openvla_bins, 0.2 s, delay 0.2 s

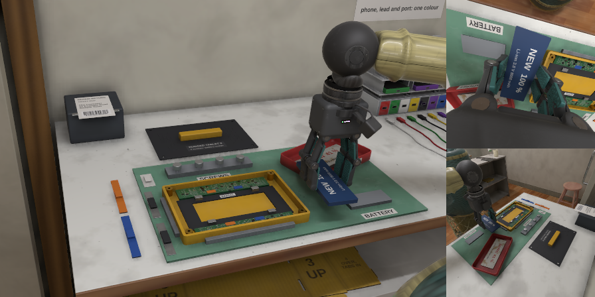R 187 45 873, -6 88 48, -96 8 -26, 56. Camera 513, 5 -88 -47

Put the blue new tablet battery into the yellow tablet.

114 129 126 126 154 142 113
